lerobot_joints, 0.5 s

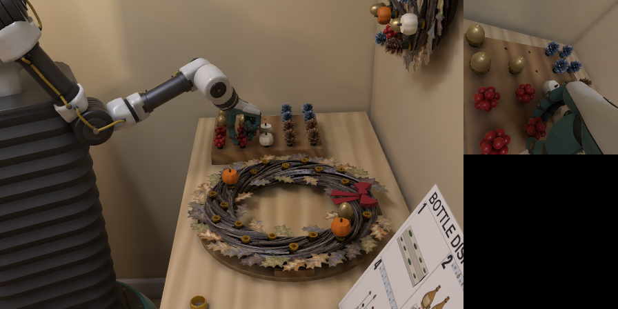R joints 21 -5 88 8 -74 -20, 553 -162 31, 0 0 -100, 94 35 0, 29, tips 15 23 125, 24 66 126, 6 67 126, -10 40 66, -21 39 60. Torso joints 416. Base. Camera 30 -1437 721, 31 82 -47, 92 -39 -6
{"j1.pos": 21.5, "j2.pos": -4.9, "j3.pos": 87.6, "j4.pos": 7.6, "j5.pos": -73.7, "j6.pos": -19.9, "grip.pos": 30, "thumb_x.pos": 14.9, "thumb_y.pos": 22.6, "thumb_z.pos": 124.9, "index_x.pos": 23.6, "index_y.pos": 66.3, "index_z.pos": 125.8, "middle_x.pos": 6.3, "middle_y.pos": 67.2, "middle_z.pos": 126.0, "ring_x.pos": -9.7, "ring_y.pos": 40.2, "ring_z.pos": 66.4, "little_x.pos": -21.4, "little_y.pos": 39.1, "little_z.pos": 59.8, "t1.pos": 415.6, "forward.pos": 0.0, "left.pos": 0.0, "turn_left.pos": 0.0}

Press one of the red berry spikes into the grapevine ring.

{"j1.pos": 23.0, "j2.pos": -4.6, "j3.pos": 93.1, "j4.pos": 7.1, "j5.pos": -80.7, "j6.pos": -17.9, "grip.pos": 11, "thumb_x.pos": 17.2, "thumb_y.pos": 48.8, "thumb_z.pos": 116.8, "index_x.pos": 22.0, "index_y.pos": 53.0, "index_z.pos": 121.3, "middle_x.pos": 5.8, "middle_y.pos": 54.1, "middle_z.pos": 120.3, "ring_x.pos": -9.7, "ring_y.pos": 40.2, "ring_z.pos": 61.2, "little_x.pos": -20.4, "little_y.pos": 40.1, "little_z.pos": 55.1, "t1.pos": 415.6, "forward.pos": -0.1, "left.pos": 0.1, "turn_left.pos": 0.0}
